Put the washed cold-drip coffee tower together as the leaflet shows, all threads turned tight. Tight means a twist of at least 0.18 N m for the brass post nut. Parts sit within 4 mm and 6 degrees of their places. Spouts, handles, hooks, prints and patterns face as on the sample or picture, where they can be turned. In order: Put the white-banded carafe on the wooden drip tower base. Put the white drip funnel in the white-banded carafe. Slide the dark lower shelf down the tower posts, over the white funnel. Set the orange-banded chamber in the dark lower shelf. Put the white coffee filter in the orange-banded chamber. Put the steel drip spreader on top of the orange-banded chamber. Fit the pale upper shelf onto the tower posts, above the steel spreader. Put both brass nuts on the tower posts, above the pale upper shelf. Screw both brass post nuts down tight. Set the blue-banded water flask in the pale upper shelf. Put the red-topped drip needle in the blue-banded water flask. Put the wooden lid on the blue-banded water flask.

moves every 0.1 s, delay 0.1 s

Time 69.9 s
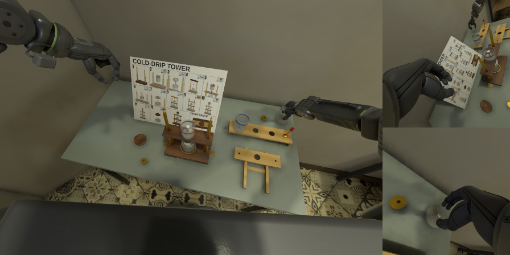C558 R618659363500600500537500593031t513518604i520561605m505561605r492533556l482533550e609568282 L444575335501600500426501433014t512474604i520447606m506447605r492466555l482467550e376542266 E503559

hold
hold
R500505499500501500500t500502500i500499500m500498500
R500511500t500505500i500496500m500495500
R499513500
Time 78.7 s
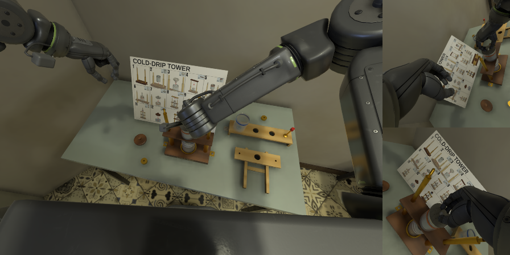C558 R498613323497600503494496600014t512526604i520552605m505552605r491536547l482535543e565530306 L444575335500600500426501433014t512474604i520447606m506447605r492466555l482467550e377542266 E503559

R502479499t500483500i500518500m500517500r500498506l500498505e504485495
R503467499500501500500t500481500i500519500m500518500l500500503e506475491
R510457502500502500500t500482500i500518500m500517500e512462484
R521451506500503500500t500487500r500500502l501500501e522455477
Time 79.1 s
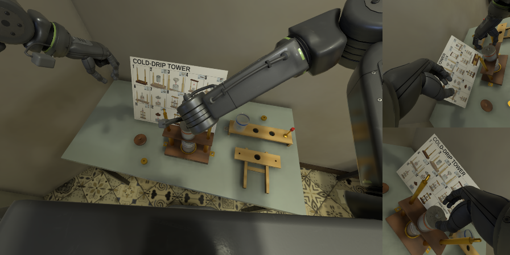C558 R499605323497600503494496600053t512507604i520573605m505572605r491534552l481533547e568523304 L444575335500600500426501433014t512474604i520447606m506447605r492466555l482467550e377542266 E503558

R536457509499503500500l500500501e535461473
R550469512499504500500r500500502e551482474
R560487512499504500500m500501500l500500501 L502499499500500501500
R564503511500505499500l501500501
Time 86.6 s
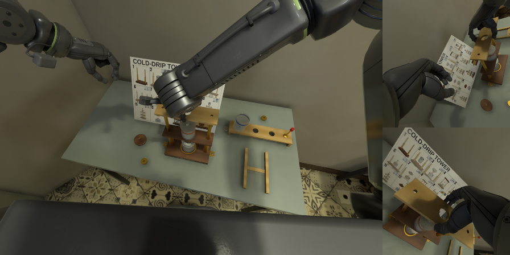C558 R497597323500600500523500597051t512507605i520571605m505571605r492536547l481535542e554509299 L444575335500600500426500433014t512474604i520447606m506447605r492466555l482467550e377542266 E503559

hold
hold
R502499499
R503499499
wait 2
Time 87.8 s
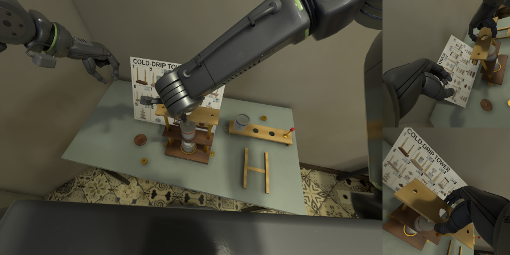C558 R498597323498600501523500597051t512507605i520571605m505571605r492536547l481535542e555510299 L444575335500600500426500433014t512474604i520447606m506447605r492466555l482467550e377542266 E503559

R502505499
R501506499
R501506499
R501506499
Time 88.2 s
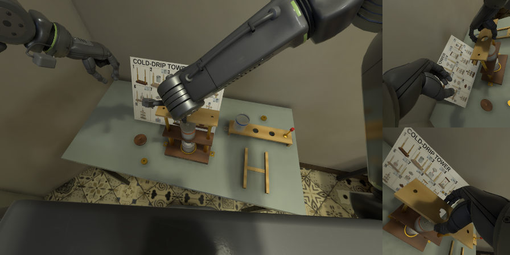C558 R498599323498600501523500597051t512507605i520571605m505571605r492536547l481535542e555511300 L444575335500600500426500433014t512474604i520447606m506447605r492466555l482467550e377541266 E503559

R501506499
R501506498
R501506498t502522497i500488499m499490499
R501506498
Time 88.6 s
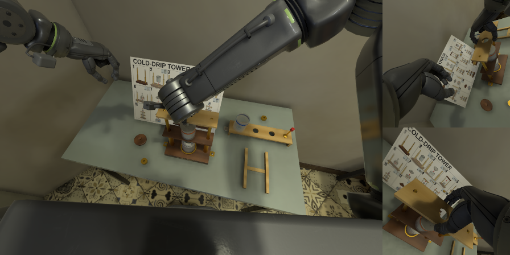C558 R498602323498600501523500597051t512507605i520571605m505571605r492536547l481535542e554513301 L444575335500600500426500433014t512474604i520447606m506447605r492466555l482467550e377541266 E503559

R501506499
R501506499
hold
hold
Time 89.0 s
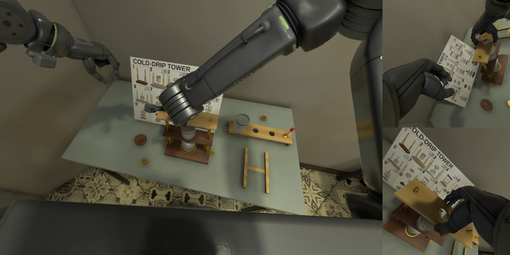C558 R498604323498600501523500597051t512507605i520571605m505571605r492536547l481535542e554514301 L444575335500600500426500433014t512474604i520447606m506447605r492466555l482467550e377541266 E503559

hold
R501499499
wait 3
R501501499t501514499i499493500m500494500 L501509495t500504500i500495500m499496500
Rt500502500i500499500m500499500 L502521491500499500500t500510500i500490500m499490500
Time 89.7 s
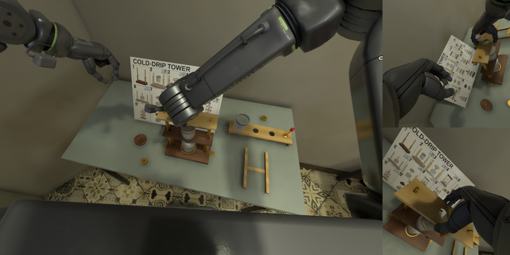C558 R498604323498600501523500597051t512507605i520571605m505571605r492536547l481535542e554514301 L444575335500600500426500433014t512474604i520447606m506447605r492466555l482467550e377542266 E503559

Rt500499500i500501500m500501500 L503537485500498500500t500513500i500487500m500487500
R501501499t500498500i500501500m500501500 L503549481
R501501499t500498500i500502500m500502500 L504557478500497500500
R501499499t500498500i500503500m500503500 L504561476500497500500
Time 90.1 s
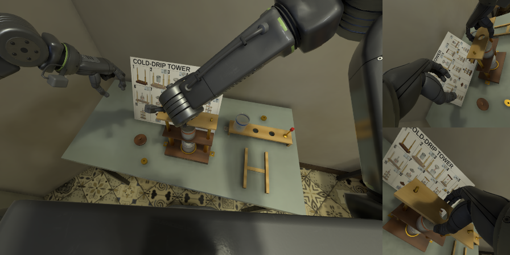C558 R498604323498600501523500597056t512505605i520573605m505573606r492536547l481535542e554514302 L445591330500600500427500431040t512487604i520434606m506434605r492466555l482467550e375546262 E503559

R501493499t500495500i500506500m500506500r500500501l500499502 L505563475500496500500
R502486499r500499503 L505563475500496500500
R507475500r500498506l501498505 L505563475500496500500
R514468503500499500500r500499504l501499503 L505563475500496500500
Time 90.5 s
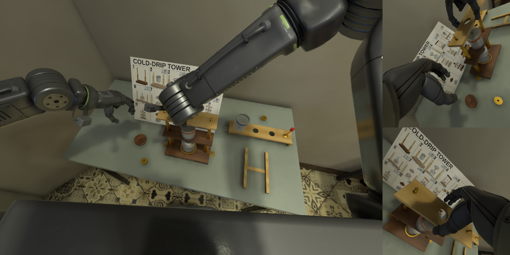C558 R499600323498600501523500597066t512500605i520578606m505578606r492535549l481534545e556512300 L446614322500600500431500428041t512488604i520434606m506434605r492466555l482467550e374551259 E503559

R530469509500497500500e538481485 L505563476500496500500
R545477515500496500500r500500502l501499502e550486483 L506563477500496500500e505514514
R556490520500495500500e558495484 L506563478501497500500e507518518
R561502522500495500500l500499502e559505485 L505563479501497500500
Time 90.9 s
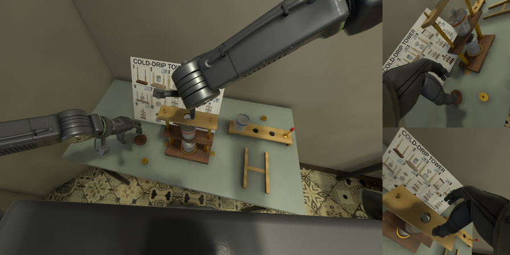C558 R509592327498600501520500598066t512500605i520578606m505579606r492534552l482533547e572507295 L448633315500600500434500425041t512488604i520434606m506434605r492466555l482467550e376556263 E503559

R561512523500494499500r500500502e561520488 L504562481
R560519522500493499500l500500501e565537489 L503559484500498500500
R558525522500493499500r500500502e565551489 L503548489500498500500
R558530522500493499500e562558485 L502535493
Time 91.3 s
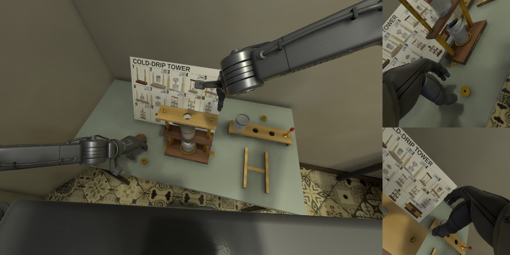C558 R532597336498600500511500599066t512500605i520578606m505579606r492534555l482532549e594517290 L448657308500600499436500423041t512488604i520434606m506434605r492466555l482467550e379566268 E503559

R556534522500493499500l500501501e555560481 L502519497
R555536522501493499500e545553478
R553537521501492499500e536547477
R552538521501492500500e527537479 L499500500
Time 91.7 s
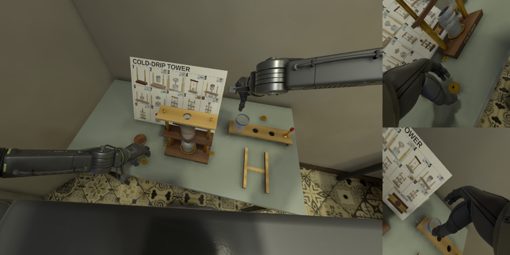C558 R548608343499600500503500600066t512500605i520578606m505579606r492534555l482533550e610536283 L448662308500600500437500422041t512488604i520434606m506434605r492466555l482467550e380569269 E503559

R551540521501492500500e518529484
R549541521501493500500e513527487
R548542521501493499500e508526492
R547543521501493499500
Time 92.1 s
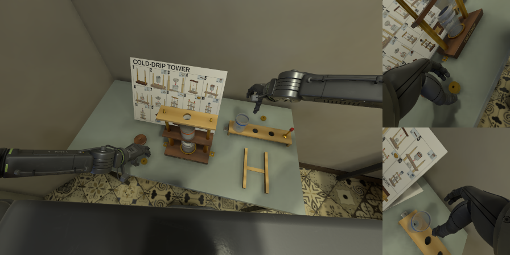C558 R566622350499600500494500600066t512500605i520578606m505579606r492534556l482533550e616546278 L448662308500600500437500422041t512488604i520434606m506434605r492466555l482467550e380570269 E503558

R545544521501493499500e497523504
R544545521501493500500e494525507
R542547520500494500500e490527510
R540549519500494500500e486532513
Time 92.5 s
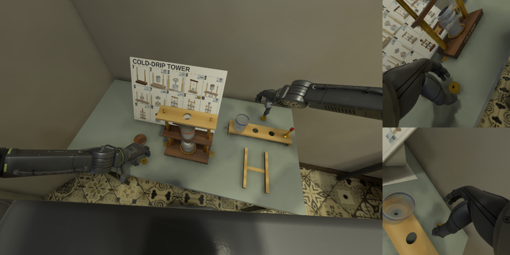C558 R582638358500600499485501599066t512500605i520578606m505579606r492534556l482533550e614555279 L448662308500600500437500422041t512488604i520434606m506434605r492466555l482467550e380569269 E503559

R535549518501495500500e483538513
R530547517502496500500e481545510
R520540512e482543506
R511531506
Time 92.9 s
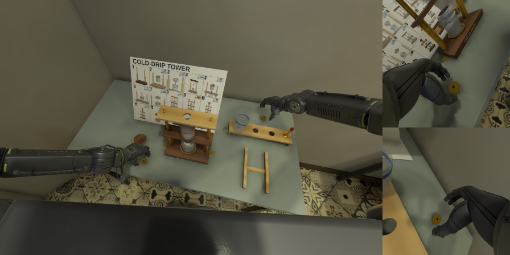C558 R595657363500600499479501598066t512500605i520578606m505579606r492534556l482533550e609568282 L448662308500600500437500422041t512488604i520434606m506434605r492466555l482467550e380569269 E503559

R503519502
R499508501501500500500
hold
hold
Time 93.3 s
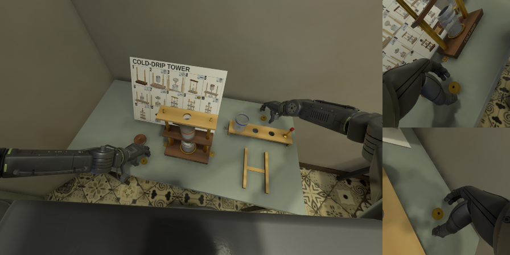C558 R596662364500600500478500598066t512500605i520578606m505579606r492534556l482533550e607573283 L448662308500600500437500422041t512488604i520434606m506434605r492466555l482467550e380569269 E503559

hold
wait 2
R499499499
R498499499
R497499499
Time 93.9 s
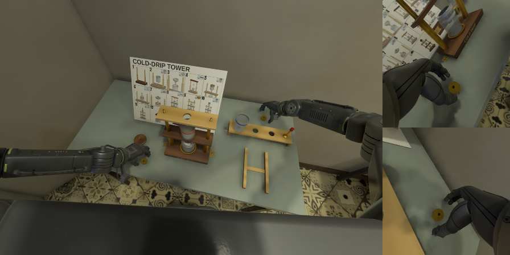C558 R596662364500600500478500598066t512500605i520578606m505579606r492534556l482533550e607573283 L448662308500600500437500422041t512488604i520434606m506434605r492466555l482467550e380569269 E503559

hold
hold
hold
R500505499t500501500i500499500m501499500 L501506499t500498500i500502500m500502500
R500511499t500507500i500493500m501493500 L501512499t500492500i500508500m500508500
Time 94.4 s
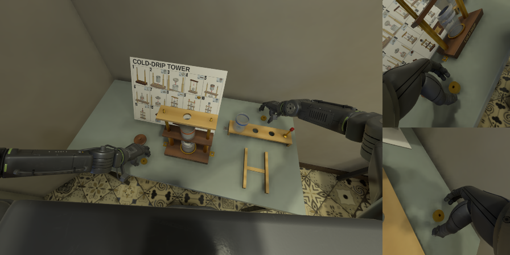C558 R595662365500600500478500598066t512500605i520578606m505579606r492534556l482533550e606574283 L448662308500600500437500422041t512488604i520434606m506434605r492466555l482467550e380570269 E503559

R500513499t500511500i500489500m500488500 L501513499t500488500i500513500m500513500
R500511499t500511500i500489500m500488500 L500511498t500489500i500513500m500513500
R500506499t500511500i500489500m500488500 Lt500490500i500507499m500506499
Rt500510500i500488500m500487500 Lt501499500i499503499m500501499
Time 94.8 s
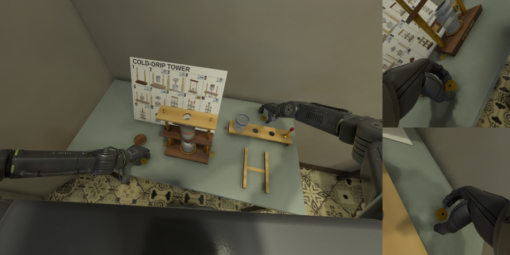C558 R595666365500600500478500598045t512510605i520567606m505567606r492534556l482533550e604578283 L448666308500600500437500422022t512479605i521444606m506445606r492466555l482467550e381572270 E503559

Rt500510500i500487500m500487500 Lt502493498i499505498m499503498r500500499l500500499
Rt500510500i500488500 Lt502488496i498508498m499506498r500500497l501500498
Rt500511500i500493500m500494500 Lt502485496m499507498
Rt501502499i499499499m500498498 Lt502484496i498509498m500507498l501500498
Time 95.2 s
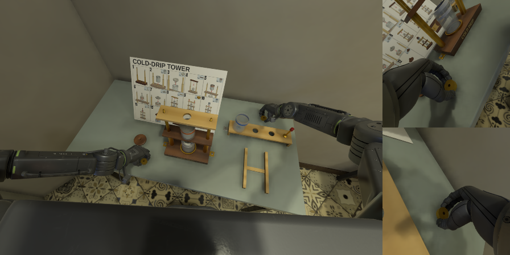C558 R596667365500600500478500598023t512519605i521554606m505555606r492534556l482533550e604578283 L448666308500600500437500422021t512479604i520445605m505446605r492466554l482467548e381572270 E503559

Rt502508497i499497498m500495497r500500498l500500498 Lr500500498l501500498
Rt502512496i498494497m499493496 Lr500500498
Rt501510497i499496498m500495498r500500497l501500498 Lr500500498l500500498
Rt500511498i499494499m500494499l501500498
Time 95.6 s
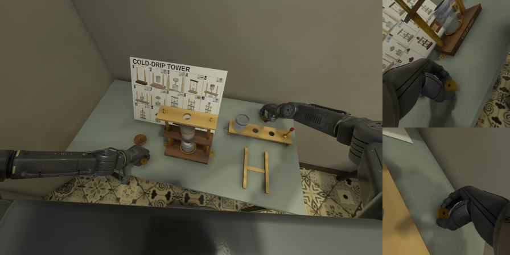C558 R596667365500600500478500598022t513520604i520554605m505554605r492534554l482533549e604578283 L448666308500600500437500422021t512479604i520445606m505446605r492466551l483467546e381572270 E503559

Rr500500498 Lr500500498l500500498
Rr500500498l500500498
hold
Rm499494497r500500498l500500498 Lr500499498l500499499
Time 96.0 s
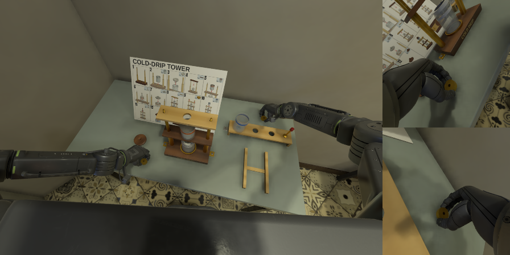C558 R596667365500600500478500598022t512520605i520554606m506554606r492534551l482533546e604578283 L448666308500600500437500422021t512479604i520445606m505446605r492466549l482467544e381572270 E503559

R500493499 L500495499
R499483499r500500498l500501498 L500485499
R499469499 L500471500
R499456499 L500456499
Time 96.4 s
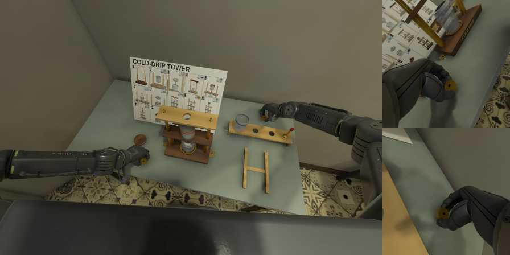C558 R596664365500600500478500598022t512519605i520553606m505554605r492534549l482534544e606574283 L448664308500600500437500422021t512478604i520445606m505446605r492465548l482466543e380570269 E503559

R500452498t500512497r500501498l500501499e517463496 L500452499
R500458498t500514496m500494498e513469496 L500459498
R499471498t501515496i499494498m500493498l500501499 L500472499
R499485499t501516496i499493498m500492497r499501499 L500486499
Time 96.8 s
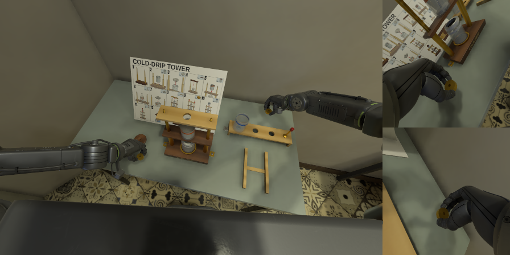C558 R596648365500600500478500598021t512520604i520553606m505554606r492535547l482535543e612563281 L448648308500600500437500422021t512478604i520445606m505446605r492465548l482466543e377562265 E503559

R499493499
Rt501515496
Rr500501500 L500499499
hold
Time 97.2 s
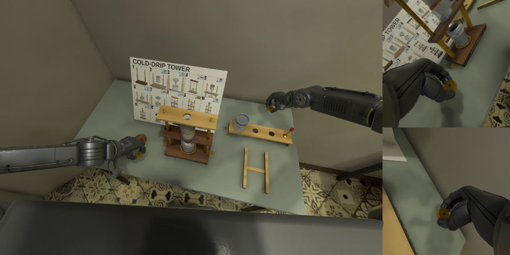C558 R596647365500600500478500598021t512520604i520553605m505554606r491536547l482535543e612562281 L448647308500600500437500422021t512478604i520445606m505446605r492465548l482466543e376561264 E503559

hold
L498497502t501485495m500506498r500499499l500499499
L495492509500500501500
L490483519500500503500
L487474528500499503500e499484504
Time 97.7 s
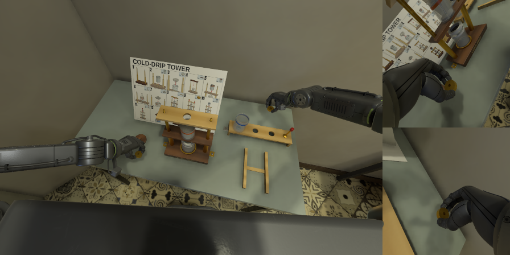C558 R596647365500600500478500598021t512520604i520553605m505554606r492536547l482535543e612562281 L447644311499600500437499422021t512478604i520445606m505446605r492465547l482465543e376560264 E503559

L485465533e499479504
L487459533500500500500e498478501
L490458529500500498500e497481498
L494463521500501497500e498486498
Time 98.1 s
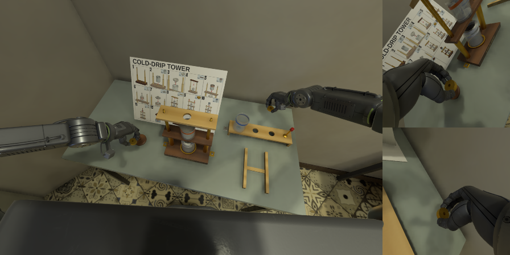C558 R596647365500600500478500598021t512520604i520553605m505554606r492536547l482535543e612562281 L443633321497600500437498422021t512478604i520445606m505446605r492465547l482465543e375553264 E503559

L497475513e499491499
L499487506e500496500
Le500499501
hold
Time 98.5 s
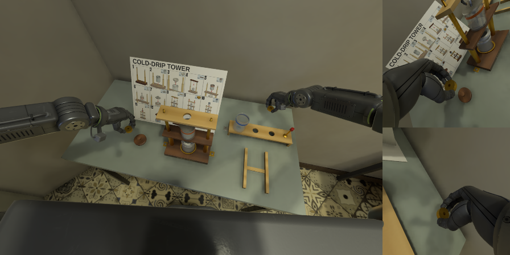C558 R596646365500600500478500598021t512520604i520553605m505554606r492536547l482535543e612561281 L442625326500600500437499423021t512478604i520445606m505446605r492465547l482465542e375551263 E503559

L500499499
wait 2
R496495497500499500500 L502494499
R490490493500498500500 L506486499
R481480488500496500500 L512474499
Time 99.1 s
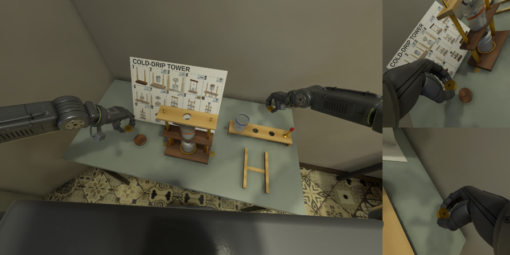C558 R595646364500600500478500598021t512520604i520553605m505554606r492536547l482535543e613560280 L442624326500600499437499423021t512478604i520445606m505446605r492465547l482465542e375550263 E503559

R473471482500493500500 L519462500501500500500
R466464478500490500500 L525453500
R461460475500487500500 L529447500
R459459474499485500500e510479488 L533446501
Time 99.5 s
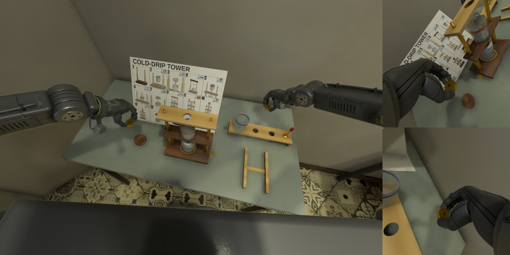C558 R586636359501600500469500595021t512520604i520553605m505554606r492536547l482535543e617554276 L449611326500600500437500422021t512478604i520445606m505446605r492465547l482465542e376547266 E503559

R458458474499483501500e508481490 L536448501
R457458474499482501500e505482491 L542453501
R457458473500481501500e503483494 L548461501
R457459473500481500500 L550476501500500499500
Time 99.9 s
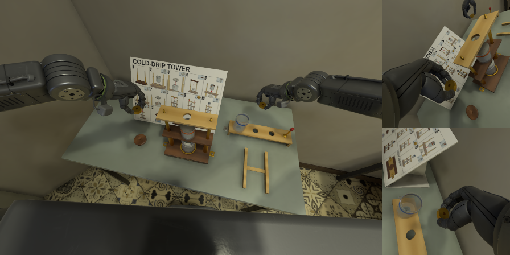C558 R571622350500600500451500587021t512520604i520553605m505554606r492536547l482535543e620548272 L462594327500600500437500422021t512478604i520445606m505446605r492465547l482465542e382540277 E503558

R457460473499480500500 L548493500
R456460473499480500500 L537507500
R455460472499479501500 L523516499
R453461471499480501500 L510515499
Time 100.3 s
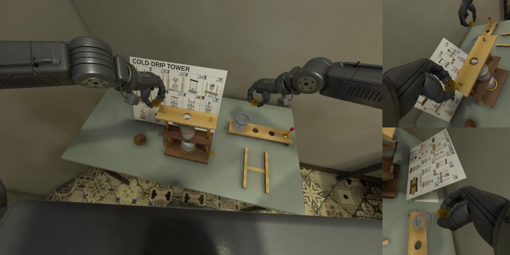C558 R556608342501600500433500574021t512520604i520553605m505554606r492536547l482535543e619542271 L477591327500600500437500422021t512478604i520445606m505446605r492465547l482465542e391536289 E503559

R453462471499480500500
R452464471500481500500e489482513 L500503499
R452467471500481500500
R450472470500483501500
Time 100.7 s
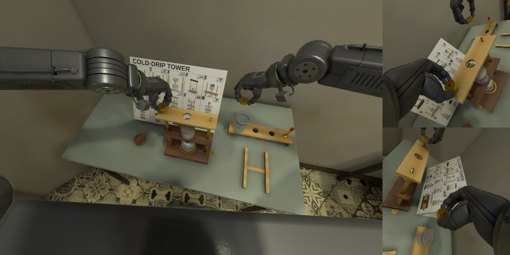C558 R540595332501600501418500557021t512520604i520553605m505554606r492536547l482535543e616537275 L479595327500600500437500422021t512478604i520445606m505446605r492465547l482465542e392538290 E503559

R448477468499484501500
R450489469499486501500
R455502472499488500500
R466513479500492500500
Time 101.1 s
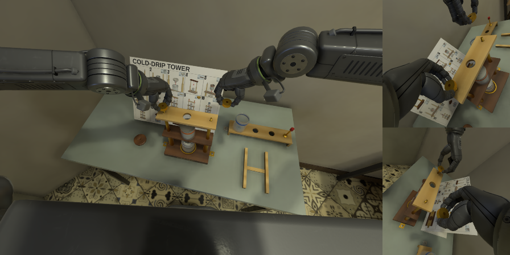C558 R521589321501600500408501539021t512520604i520553605m505554606r492536547l482535543e610533283 L479595327501600500437500422021t512478604i520445606m505446605r492465547l482465542e392538290 E503559

R479518486500495501500e486503515
R491516493500497501500
Rt503515497
hold
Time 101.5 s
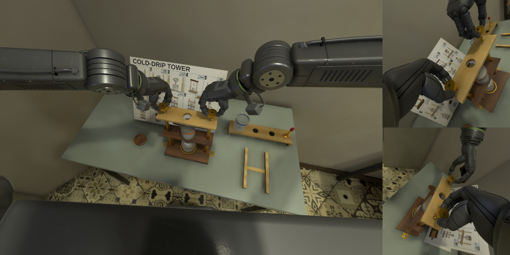C558 R516595318500600500406500535021t512520604i520553605m505554606r492536547l482535543e606534286 L479595327501600500437500422021t512478604i520445606m505446605r492465547l482465542e392538290 E503559

hold
Lt501486497i499510497r499499500
hold
Rt501515496
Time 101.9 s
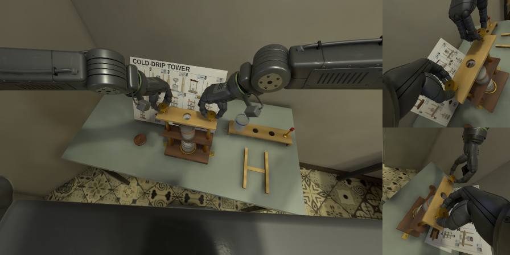C558 R516595318500600500406500534021t513520605i520553605m505554606r492536547l482535543e606534286 L479595327501600500437500422021t512478604i520445606m505446605r492464547l482465542e392538290 E503559

hold
R501500499
L501500498
hold
Lt503485496
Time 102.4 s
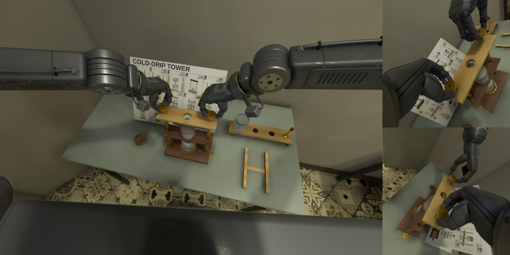C558 R516595318500600500406500534021t513520605i520553605m505554606r492536547l482535543e606534286 L479595327501600500437500422021t511479604i520446606m505446605r491464547l482465542e392538290 E503559

L500499499
hold
Rt500515496
L500499499501500500500
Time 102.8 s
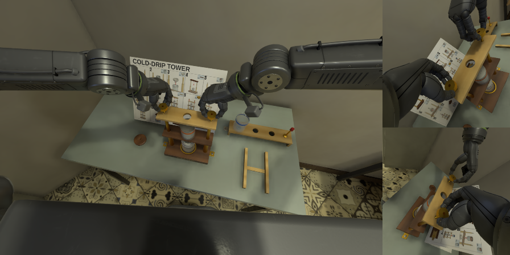C558 R516595318500600500406500534021t513520605i520553605m505554606r492536547l482535543e606534286 L479595327501600500437500422021t512479604i520445606m505446605r491464547l482465542e392538290 E503559

R501500498501500500500 L500500500502500500500
R501501498 L500501501503500499500
R501503498 L499502501
R501504499 L499503500
